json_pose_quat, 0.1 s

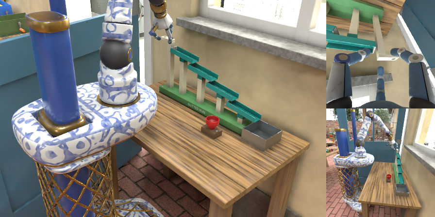R 521 272 333, 46 26 -85, 16 92 37, 55, tips 0 -36 146, 30 17 147, -31 18 146. Base. Camera -510 -922 800, 57 67 -48, 77 -64 1
{"arm": {"position": [0.521, 0.272, 0.333], "rotation": [0.219, 0.122, 0.954, 0.166], "gripper": 0.055, "thumb": [0.000, -0.036, 0.146], "index": [0.030, 0.017, 0.147], "middle": [-0.031, 0.018, 0.146]}, "base": [0.000, 0.000, 0.000]}

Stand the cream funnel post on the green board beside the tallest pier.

{"arm": {"position": [0.532, 0.275, 0.344], "rotation": [0.197, -0.045, 0.973, 0.112], "thumb": [0.000, -0.035, 0.146], "index": [0.031, 0.018, 0.147], "middle": [-0.031, 0.018, 0.147]}}
